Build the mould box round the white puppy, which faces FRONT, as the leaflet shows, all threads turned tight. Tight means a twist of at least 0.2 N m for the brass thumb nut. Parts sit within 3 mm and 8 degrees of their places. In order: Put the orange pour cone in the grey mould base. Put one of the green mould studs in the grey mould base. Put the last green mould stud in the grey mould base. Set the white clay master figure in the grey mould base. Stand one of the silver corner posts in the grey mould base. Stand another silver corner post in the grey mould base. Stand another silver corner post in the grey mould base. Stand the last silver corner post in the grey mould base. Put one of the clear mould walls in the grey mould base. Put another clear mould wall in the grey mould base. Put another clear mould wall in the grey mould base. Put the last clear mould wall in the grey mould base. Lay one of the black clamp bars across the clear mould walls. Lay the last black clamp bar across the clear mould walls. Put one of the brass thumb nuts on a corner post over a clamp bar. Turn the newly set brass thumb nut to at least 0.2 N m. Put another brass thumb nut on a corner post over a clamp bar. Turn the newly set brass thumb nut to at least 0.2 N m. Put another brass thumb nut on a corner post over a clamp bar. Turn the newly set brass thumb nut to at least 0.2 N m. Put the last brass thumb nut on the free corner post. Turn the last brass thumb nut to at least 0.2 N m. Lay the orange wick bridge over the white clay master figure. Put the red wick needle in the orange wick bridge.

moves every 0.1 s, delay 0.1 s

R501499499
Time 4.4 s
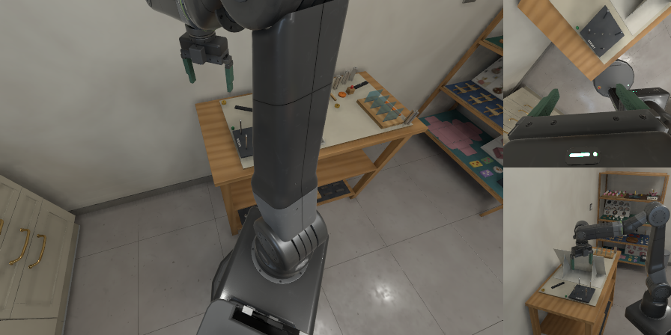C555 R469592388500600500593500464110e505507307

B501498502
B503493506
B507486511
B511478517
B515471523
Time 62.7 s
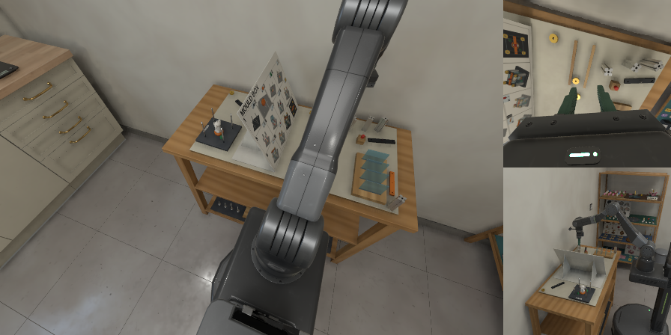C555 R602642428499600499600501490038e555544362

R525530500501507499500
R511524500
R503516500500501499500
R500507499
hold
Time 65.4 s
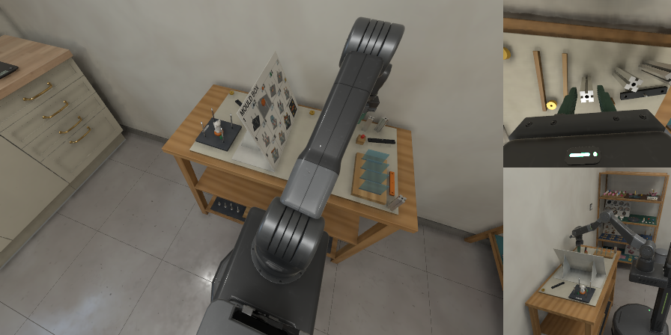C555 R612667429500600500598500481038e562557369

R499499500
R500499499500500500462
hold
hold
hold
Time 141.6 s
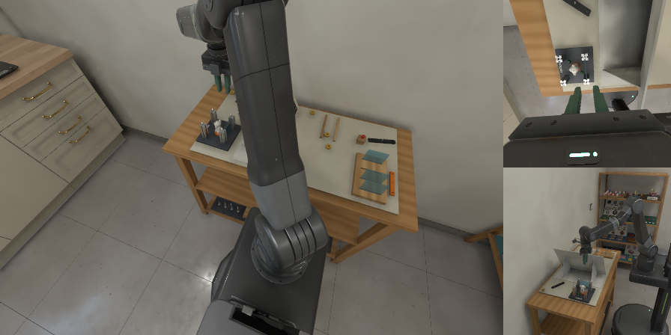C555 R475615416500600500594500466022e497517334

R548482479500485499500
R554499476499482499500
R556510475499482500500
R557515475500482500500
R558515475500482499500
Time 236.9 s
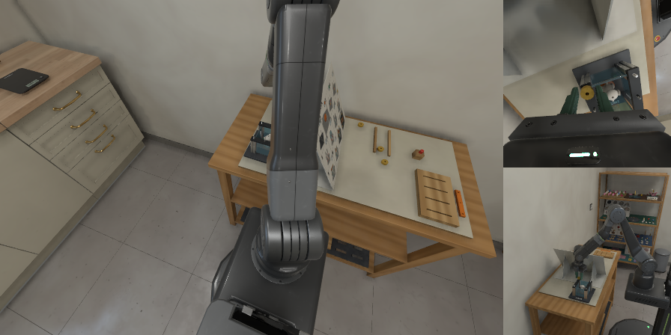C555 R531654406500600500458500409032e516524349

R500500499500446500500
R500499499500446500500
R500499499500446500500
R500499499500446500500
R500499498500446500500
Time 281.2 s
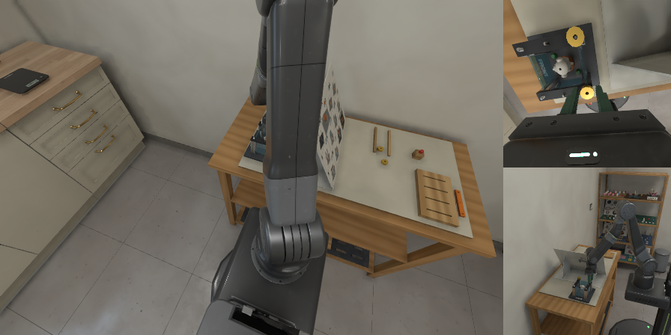C555 R522654385500600500593500463032e512517337

R501499499500450500468
R500500500500459500500
R500500500500471500500
R500500499500484500500
hold
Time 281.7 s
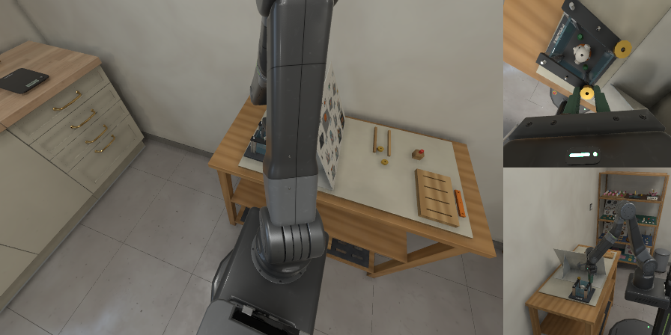C555 R522654385500600500593500536025e512517337

hold
hold
hold
R501499499500511500500
R501499499500524500500
R500499499500537500500
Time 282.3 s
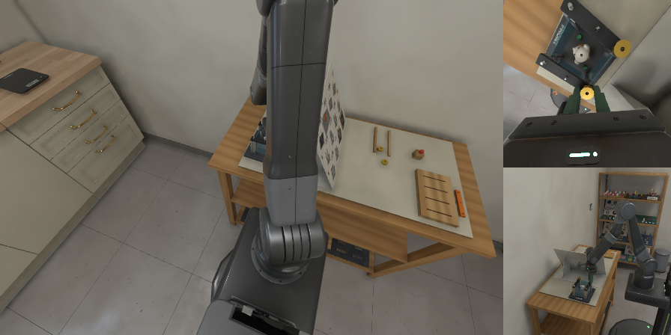C555 R522654385500600500598500521025e512517337

R500499499500546500500
R500499499500551500500
R500499499500552500500
R500499499500552500500
R500499499500552500500
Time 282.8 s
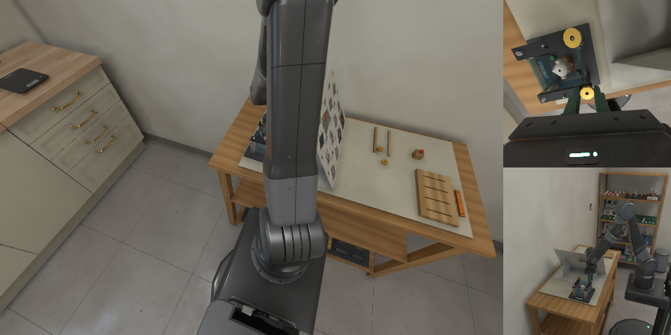C555 R522654385500600500581500442025e512517337

R500499499500551500500
R500499499500551500500
R500499499500552500500
R500499499500552500500
R500499499500552500500
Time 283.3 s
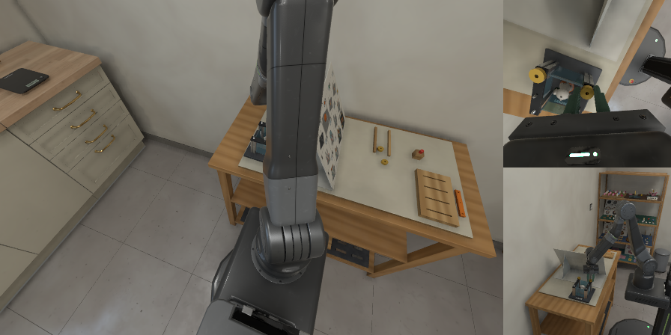C555 R522654385500600500497500400025e512517337

R500499499500552500500
R500499499500552500500
R500499499500550500500
R500499499500541500500
R500499499500528500510
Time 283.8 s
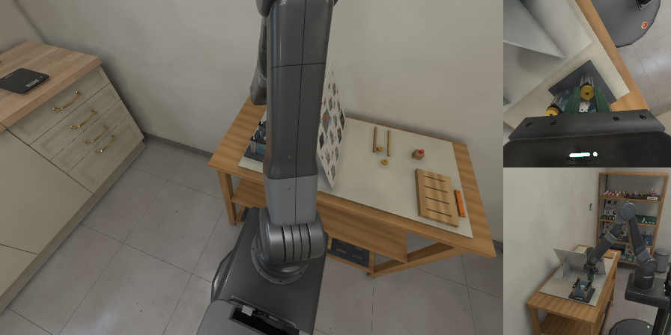C555 R522654385500600500414500449025e512517337

R500499499500505500507
R500499499500482500500
R500499499500464500500
R500500500500454500500
R501500499500449500500
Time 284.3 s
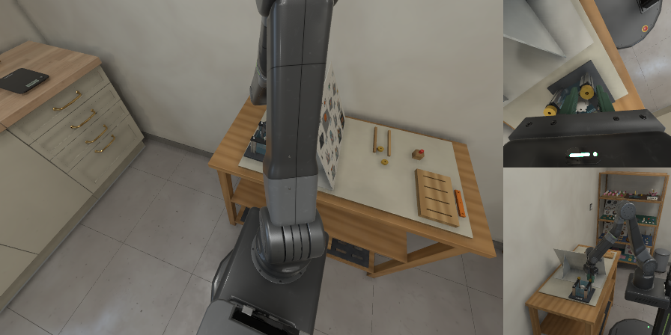C555 R522654385500600500431500428035e512517337

R501500499500448500500
R500499499500448500500
R500499499500448500500
R500499499500449500500
R501500499500449500500
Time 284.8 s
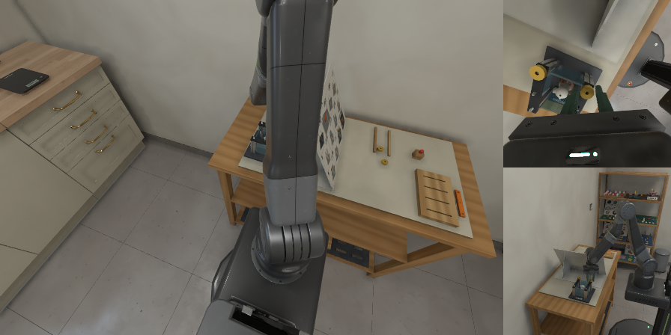C555 R522654385500600500522500402032e512517337

R500500499500448500500
R500499499500448500500
R500499499500448500500
R501500499500448500500
R501500499500449500500
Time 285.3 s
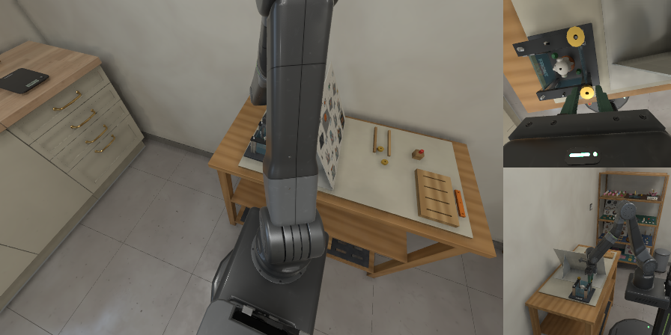C555 R522654385500600500593500464032e512517337

R500499499500450500468
R500499499500459500500
R500499500500471500500
R500500500500484500500
hold
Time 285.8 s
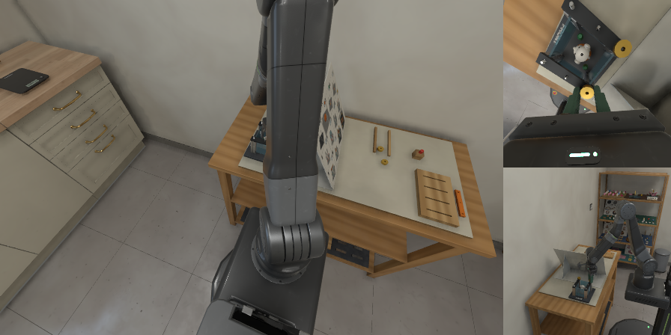C555 R522654385500600500593500536025e512517337

hold
hold
hold
R500500500500511500500
R500500500500524500500
R500500500500537500500
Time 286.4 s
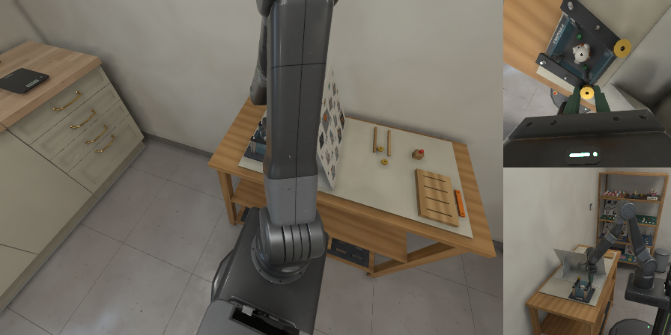C555 R522654385500600500596500527025e512517337

R500500500500547500500
R500500500500551500500
R500500500500552500500
R501500500500553500500
R501500500500553500500
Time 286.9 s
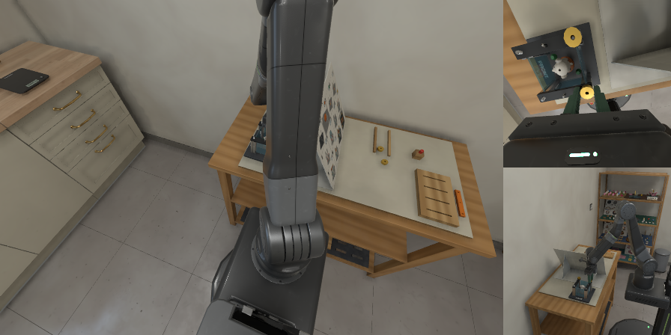C555 R522654385500600500575500434025e512517338

R501500500500552500500
R501500499500552500500
R501500499500552500500
R501500499500552500500
R501500499500552500500
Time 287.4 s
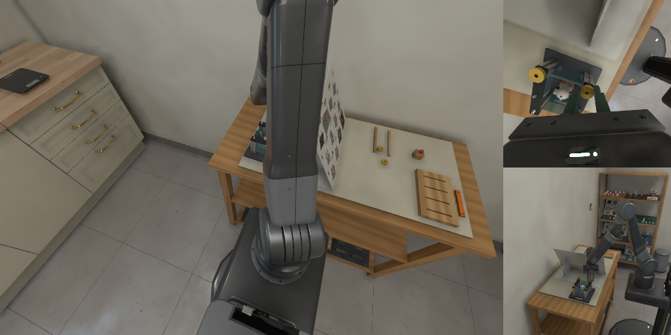C555 R522654385500600500497500400025e512517337

R501500499500552500500
R501500499500552500500
R501500499500550500500
R501500499500541500500
R501500499500527500510
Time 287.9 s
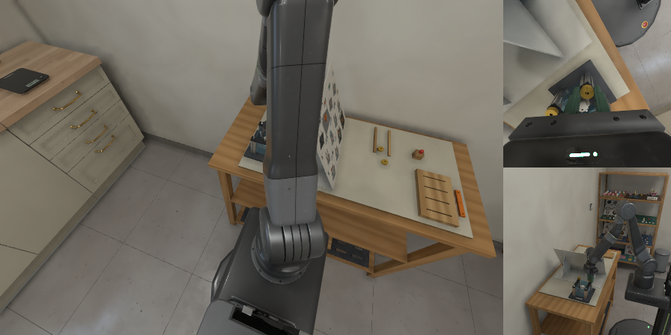C555 R522654385500600500417500444025e512517337

R501500499500505500507
R501500499500483500500
R501500499500464500500
R501500499500453500500
R500499499500449500500
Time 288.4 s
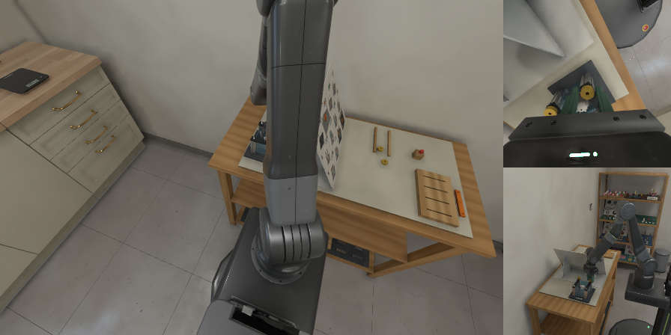C555 R522654385500600500431500428032e512517338

R500499499500448500500
R500499499500448500500
R500499499500448500500
R500499499500448500500
R500500499500448500500
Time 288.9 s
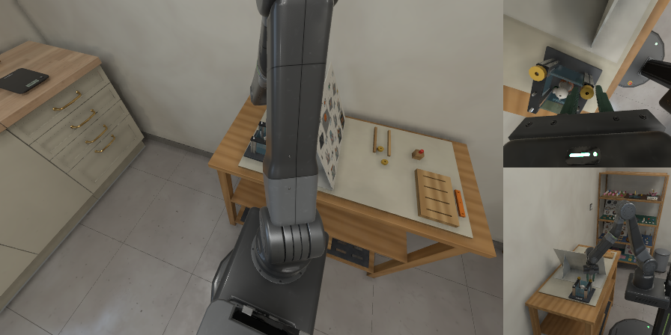C555 R522654385500600500531500405032e512517337

R500500499500448500500
R500500499500448500500
R500499499500449500500
R501499500500449500500
R501499500500448500500
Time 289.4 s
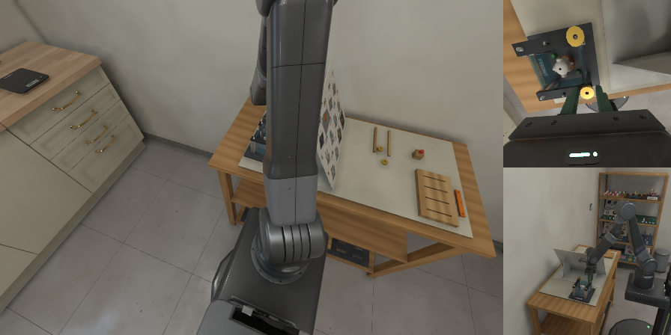C555 R522654385500600500596500472032e512517337

R500500499500450500468
R500500499500459500500
R500500499500471500500
R500499499500484500500
hold
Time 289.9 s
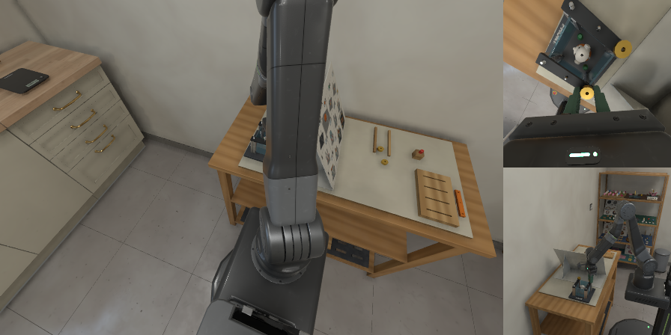C555 R522654385500600500593500537024e512517338

hold
hold
hold
R500499499500511500500
R500499499500524500500
R500499499501537500500
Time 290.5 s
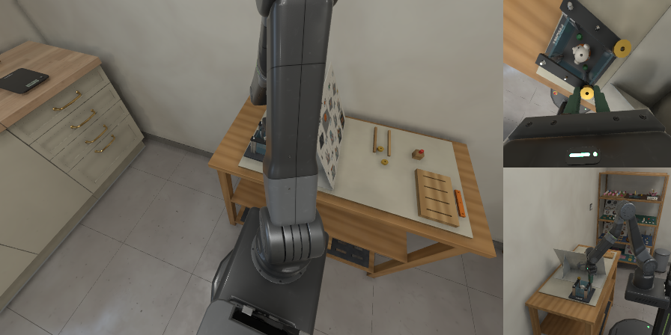C555 R522654385500600500596500526024e512517338

R500499499501546500500
R500499499500550500500
R500499499500552500500
R500499499500552500500
R500499499500552500500
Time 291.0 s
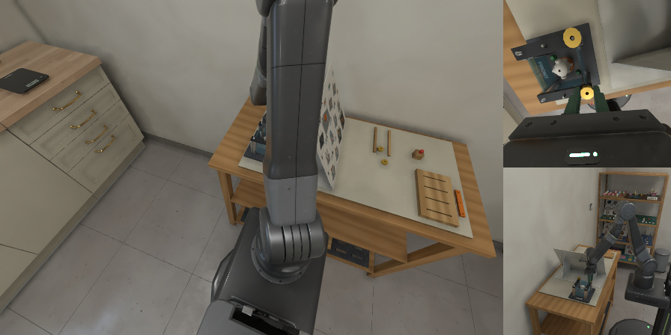C555 R522654385500600500575500434023e512517337

R500499499500552500500
R500499499500552500500
R500499499500551500500
R500499499500551500500
R500499499500552500500
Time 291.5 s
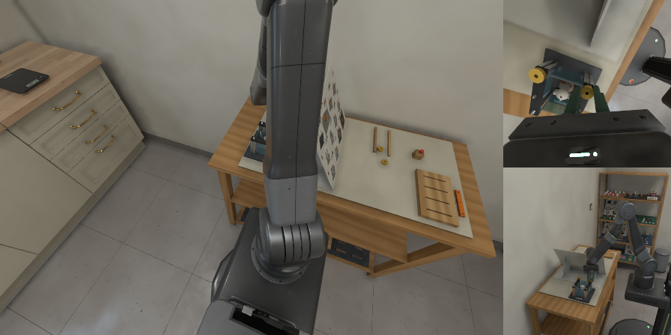C555 R522654385500600500497500400023e512517338

R500499499500552500500
R500499499500552500500
R500499499500550500500
R500499499500541500500
R500499499500528500510
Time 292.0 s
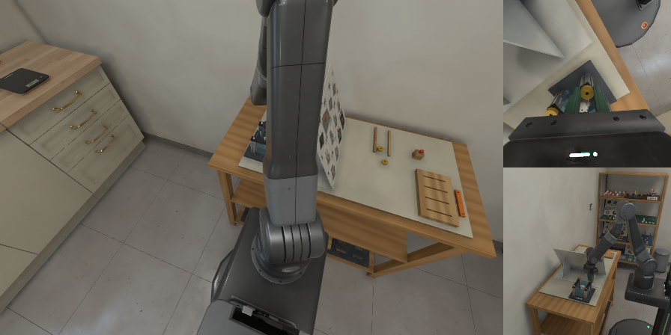C555 R522654385500600500417500444023e512517338

R500499499500505500509
R500499499500483500500
R500499499500465500500
R500499499500453500500
R501500499500449500500
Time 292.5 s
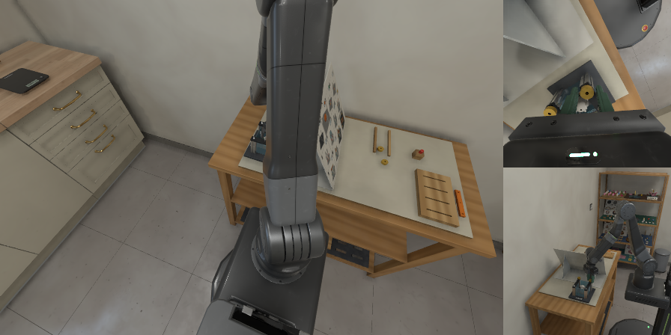C555 R522654385500600500438500421032e512517338

R501500499500448500500
R500500499500448500500
R500499499500448500500
R500499499500448500500
R500499499500448500500
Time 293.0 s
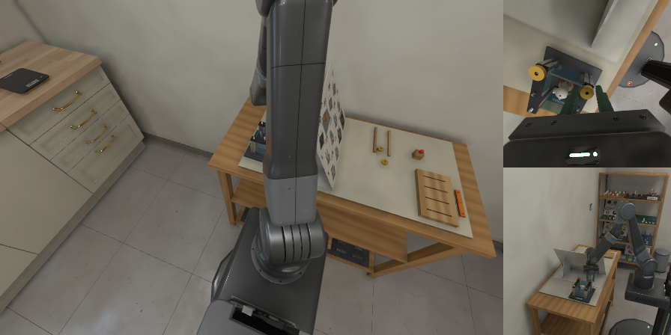C555 R522654385500600500531500405032e512517337

R500500500500449500500
R501500500500449500500
R501500499500448500500
R500499499500448500500
R500499499500448500500
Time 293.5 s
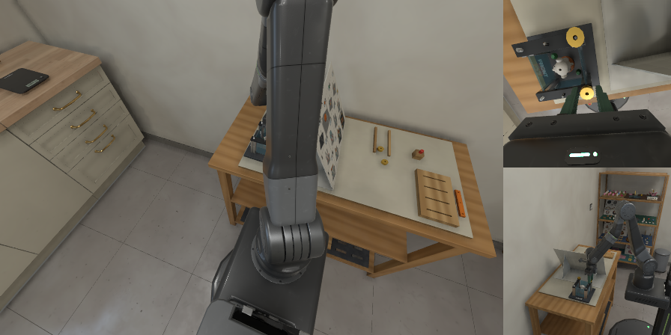C555 R522654385500600500593500463032e512517338

R500499499500450500468
R500500499500459500500
R500500499500471500500
R501499499500485500500
R501499499500495500500
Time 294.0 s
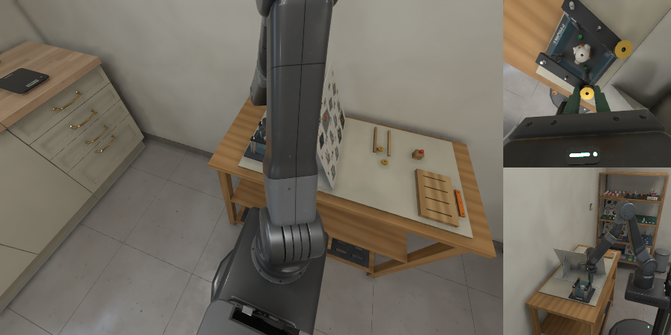C555 R522654385500600500593500535025e512517338

hold
hold
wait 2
R500499499500511500500
R500499499500524500500
R500499499500537500500
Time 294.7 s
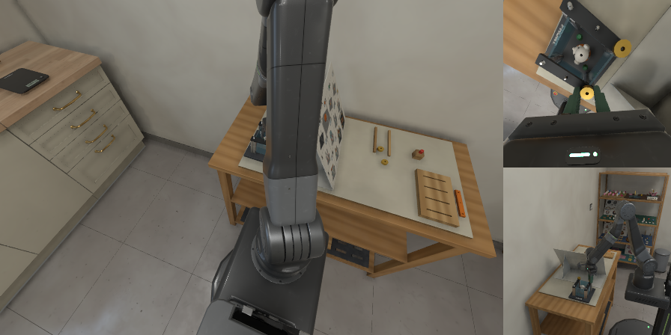C555 R522654385500600500596500526025e512517338

R500499499500546500500
R500499499500550500500
R501499499500552500500
R500499499500552500500
R500499499500552500500
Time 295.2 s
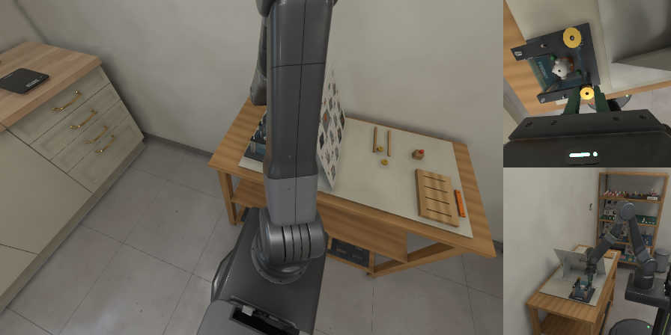C555 R522654385500600500575500434025e512517338

R500499499500552500500
R500499499500551500500
R500499499500551500500
R500499499500552500500
R500499499500552500500
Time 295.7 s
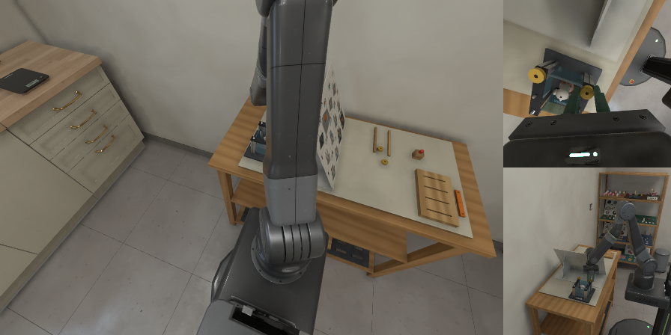C555 R522654385500600500487500401025e512517338

R500499499500552500500
R500499499500552500500
R500499499500550500500
R500499499500541500500
R500499499500528500510
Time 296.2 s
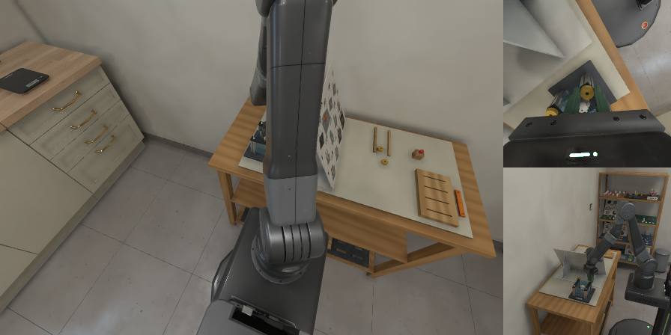C555 R522654385500600500414500449025e512517338

R500499499500505500507
R500499499500483500500
R500499499500465500500
R501499499500453500500
R501500499500448500500
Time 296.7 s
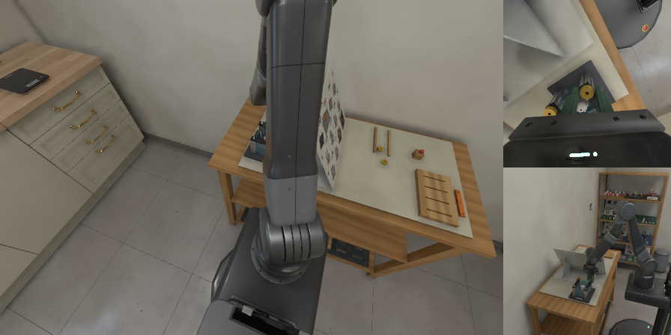C555 R522654385500600500438500421032e512517338

R500500499500448500500
R500499499500449500500
R500499499500449501500
R500500499500448500500
R501500500500448500500
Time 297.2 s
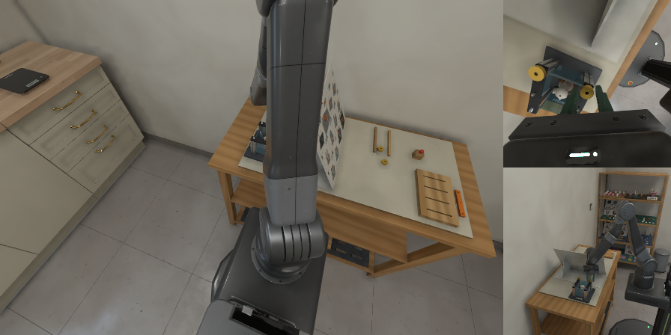C555 R522654385500600500531500405032e512517338

R500499499500448500500
R500499499500448500500
R500499499500448500500
R501500499500449500500
R501500499500449500500
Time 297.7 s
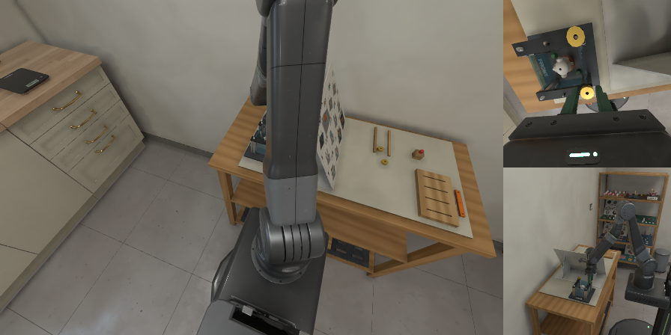C555 R522654385500600500593500463032e512517338

R500499499500450500468
R500499499500459500500
R500499499500470500500
R500500500500484500500
hold
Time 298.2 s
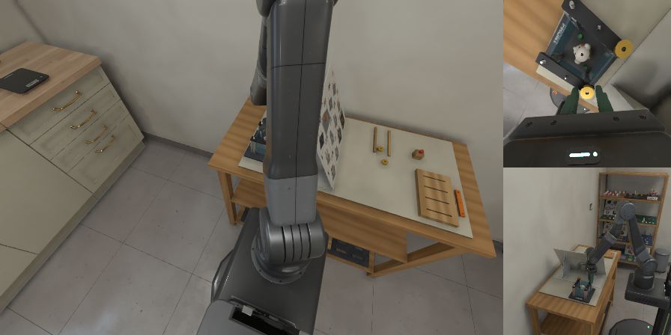C555 R522654385500600500593500536025e512517338

hold
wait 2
R500500500500511500500
R500500500500524500500
R500500500501537500500
R500500500501547500500
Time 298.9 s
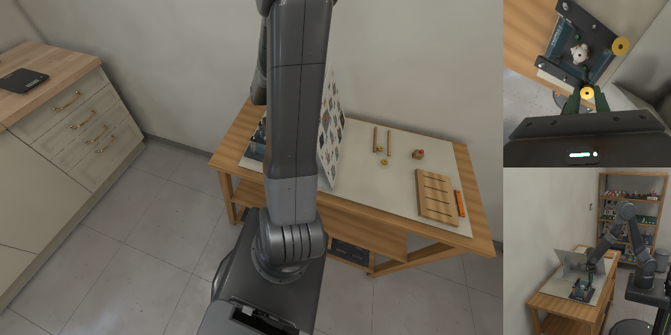C555 R522654385500600500598500521025e512517338

R500500500500551500500
R501500500500551500500
R501500500500552500500
R501500500500552500500
R501500499500552500500
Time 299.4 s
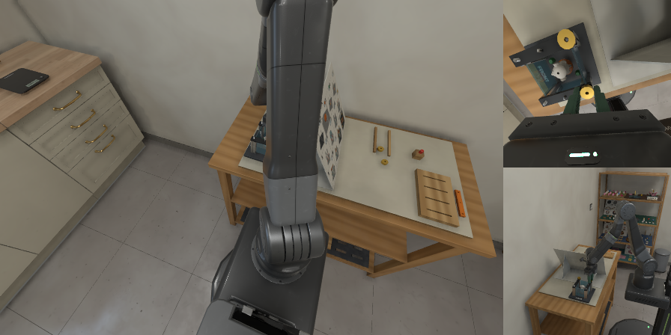C555 R522654385500600500575500434025e512517338

R501500499500552500500
R501500499500552500500
R501500499500551500500
R501500499500551500500
R501499499500552500500
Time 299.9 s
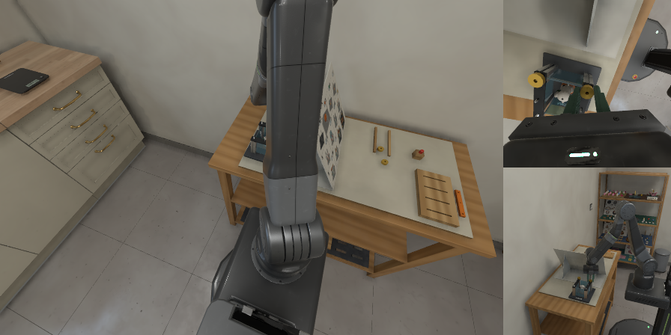C555 R522654385500600500478500402025e512517338

R501499499500552500500
R501499499500550500500
R501499499500541500500
R501499499500528500510
R501499499500505500507
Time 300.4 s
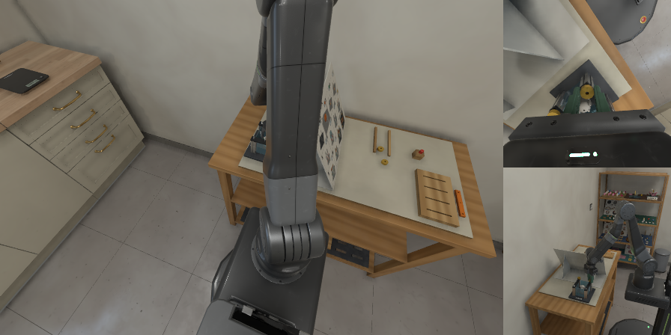C555 R522654385500600500411500453025e512517338

R501499499500483500500
R501499499500464500500
R501499499500453500500
R500500499500449500500
R500500499500448500500
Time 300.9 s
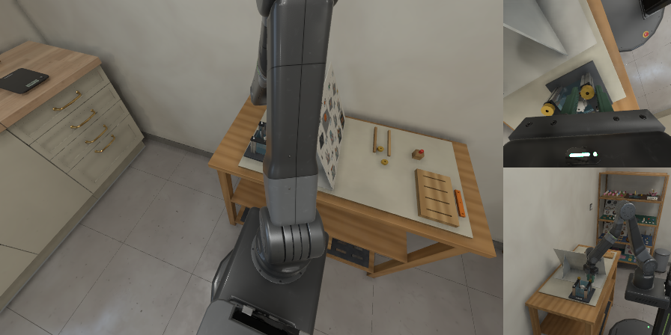C555 R522654385500600500438500422032e512517338

R500500499500448500500
R500499499500448500500
R500499499500448500500
R500499499500448500500
R500500499500448500500
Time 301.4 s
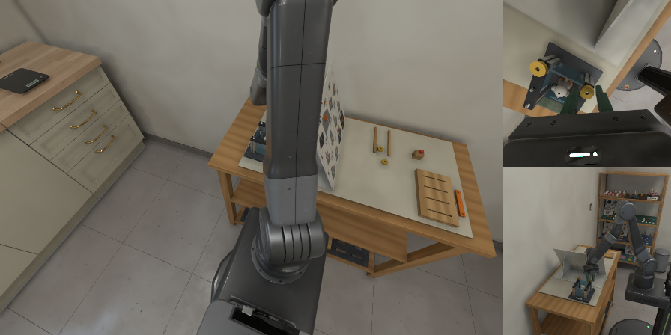C555 R522654385500600500531500405032e512517338

R500500499500448500500
R501499499500449500500
R501499499500449500500
R500500499500448500500
R500500499500450500468
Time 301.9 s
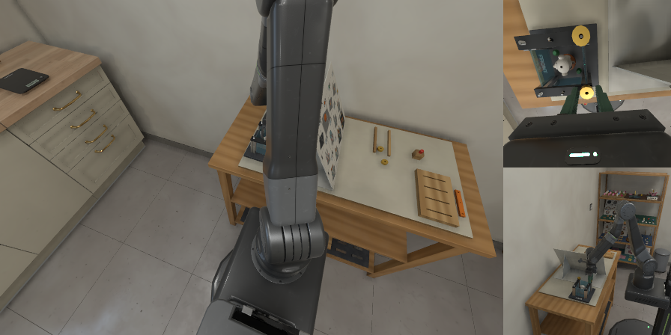C555 R522654385500600500596500472032e512517338

R500499499500459500500
R500499499500471500500
R500499500500484500500
hold
hold
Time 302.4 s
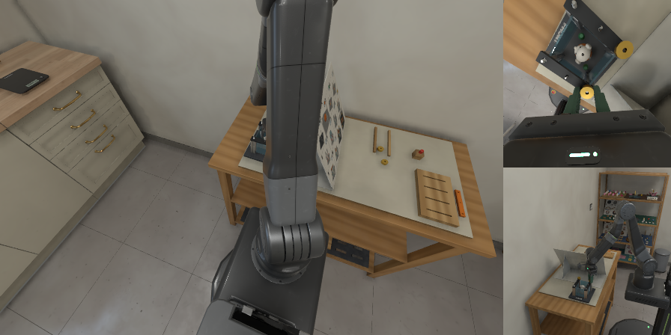C555 R522654385500600500593500537024e512517338

hold
hold
R500500500500511500500
R500500500501524500500
R500500499501537500500
R501500498500546500500
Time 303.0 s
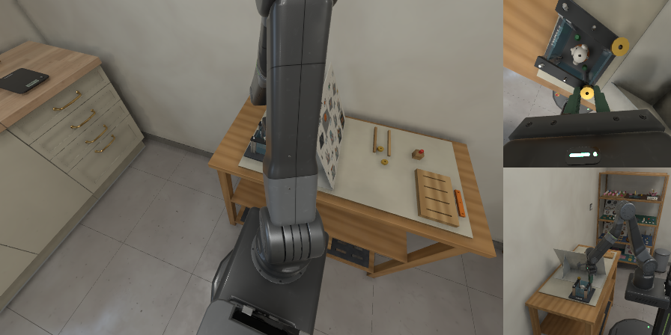C555 R522654386500600500598500521024e512517338

R501500498500550501500
R500499498500552501500
R500499498500552501500
R500499499500552501500
R500499499500552501500
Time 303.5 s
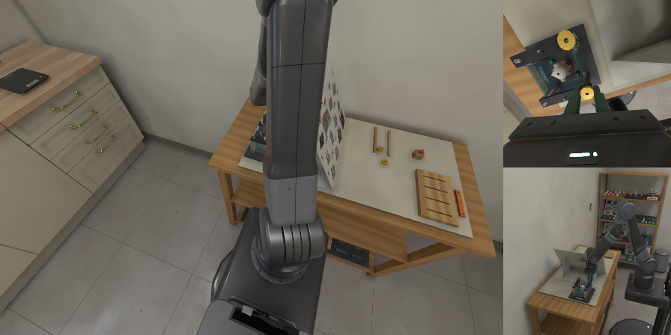C555 R522654385500600500575500434023e512517337

R500499499500552501500
R500499499500552501500
R500499499500552500500
R500499499500551500500
R500499499500551500500
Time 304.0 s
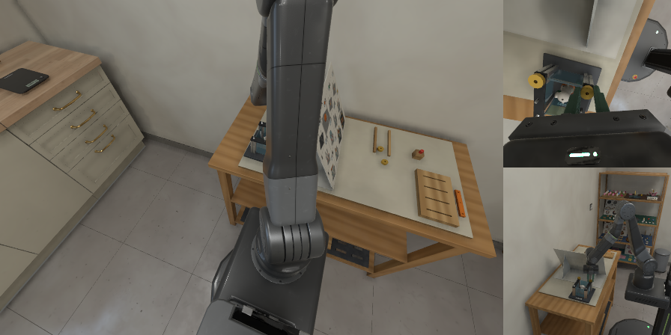C555 R522654385500600500487500401023e512517338

R500499499500552500500
R500499500500551500500
R500499500501542500500
R500499500501529500510
R501499499500505500507
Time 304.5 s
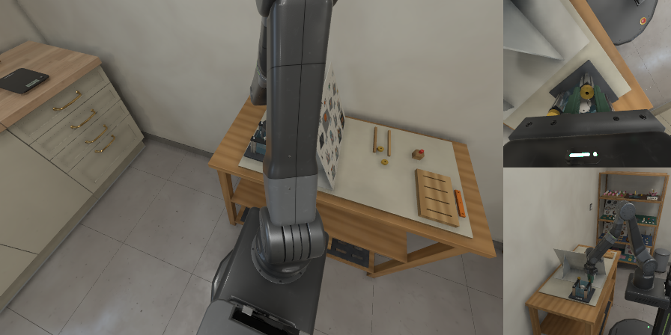C555 R522654385500600500412500452025e512517338

R501499499500481500500
R500500499500461500500
R500500499500449500500
R500499499500444500500
R500499499500443500500
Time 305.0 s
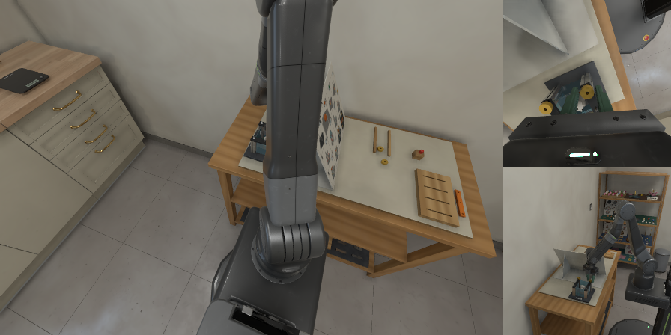C555 R522654385500600500452500412032e512517338

R500500499500442500500
R501500499500444500468
R501499499500454500500
R500499499500467500500
R500500499500483500500
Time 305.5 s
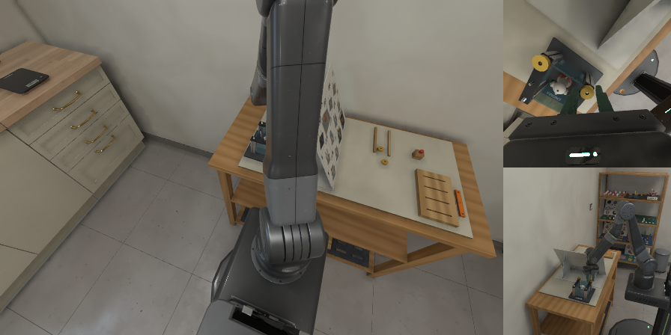C555 R522654385500600500540500408026e512517338

R500500499500494500500
hold
hold
hold
hold
R500500499500508500500
